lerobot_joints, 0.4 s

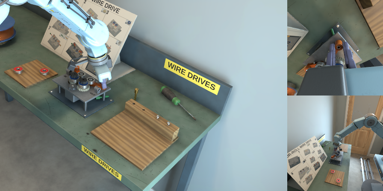R joints -10 49 -13 86 -6 41 19, 682 5 78, 18 -11 -98, -50 -87 1, 18. Torso joints 520. Base. Camera -2 -619 707, 68 44 -59, 62 -77 14
{"j1.pos": -10.4, "j2.pos": 49.1, "j3.pos": -12.7, "j4.pos": 85.9, "j5.pos": -6.5, "j6.pos": 41.4, "j7.pos": 18.8, "grip.pos": 25, "t1.pos": 520.0, "forward.pos": 0.0, "left.pos": 0.0, "turn_left.pos": 0.0}

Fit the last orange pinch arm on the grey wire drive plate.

{"j1.pos": -10.4, "j2.pos": 49.1, "j3.pos": -12.7, "j4.pos": 86.0, "j5.pos": -6.4, "j6.pos": 41.2, "j7.pos": 18.9, "grip.pos": 46, "t1.pos": 519.9, "forward.pos": 0.0, "left.pos": 0.0, "turn_left.pos": 0.0}
